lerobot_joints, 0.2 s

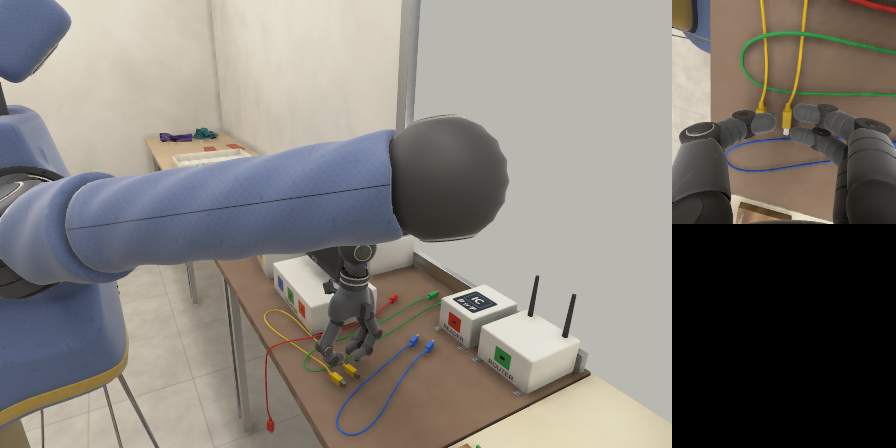R joints 111 48 -123 126 -71 7 156, 576 -277 35, -10 -1 -99, 99 14 -10, 18, tips 0 -21 159, 15 20 160, -15 19 160. Torso joints 638. Base. Camera 159 -929 658, 48 80 -37, 86 -52 0
{"j1.pos": 111.5, "j2.pos": 48.4, "j3.pos": -122.9, "j4.pos": 126.2, "j5.pos": -71.0, "j6.pos": 7.0, "j7.pos": 156.0, "grip.pos": 12, "thumb_x.pos": 0.0, "thumb_y.pos": -20.8, "thumb_z.pos": 158.8, "index_x.pos": 15.2, "index_y.pos": 20.0, "index_z.pos": 159.8, "middle_x.pos": -15.2, "middle_y.pos": 19.2, "middle_z.pos": 159.9, "t1.pos": 637.7, "forward.pos": 0.0, "left.pos": 0.0, "turn_left.pos": 0.0}

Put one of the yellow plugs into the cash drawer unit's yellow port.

{"j1.pos": 111.1, "j2.pos": 48.8, "j3.pos": -123.2, "j4.pos": 125.7, "j5.pos": -70.9, "j6.pos": 6.6, "j7.pos": 155.1, "grip.pos": 12, "thumb_x.pos": 0.0, "thumb_y.pos": -21.6, "thumb_z.pos": 158.8, "index_x.pos": 15.2, "index_y.pos": 19.5, "index_z.pos": 160.0, "middle_x.pos": -15.2, "middle_y.pos": 19.1, "middle_z.pos": 160.0, "t1.pos": 637.6, "forward.pos": 0.0, "left.pos": 0.0, "turn_left.pos": 0.0}
